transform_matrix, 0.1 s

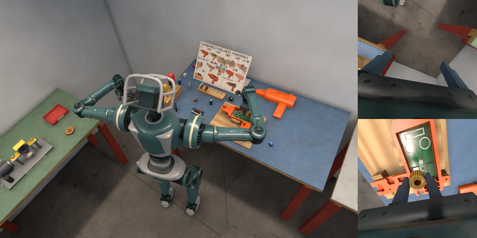R 417 -437 122, 0 0 -100, 95 -30 0, 35. L 299 386 154, 1 0 -100, 1 100 0, 110. Base. Camera -641 -509 1471, 53 29 -80, 33 -94 -12
right matrix: 0.303 0.953 0.000 0.417 0.953 -0.303 0.002 -0.437 0.002 0.000 -1.000 0.122; gripper: 0.035
left matrix: -1.000 0.009 0.009 0.299 0.009 1.000 -0.001 0.386 -0.009 0.000 -1.000 0.154; gripper: 0.110
base: 0.000 0.000 0.000

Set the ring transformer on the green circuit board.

right matrix: 0.266 0.964 -0.001 0.437 0.964 -0.266 0.000 -0.419 0.000 0.000 -1.000 0.116; gripper: 0.001
left matrix: -1.000 0.009 0.009 0.299 0.009 1.000 -0.001 0.386 -0.009 -0.001 -1.000 0.154
